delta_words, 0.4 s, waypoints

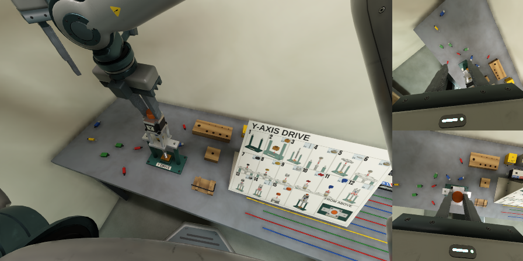R -136 306 325, 8 97 24, 95 0 -31, 33. L -317 209 424, 0 100 0, 69 0 72, 60. Base. Head 9 50. Camera 1397, 0 77 64, 100 0 0

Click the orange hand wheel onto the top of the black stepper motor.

R near 1 tipaway 0 open 12 L right 0 B500500500 E500499
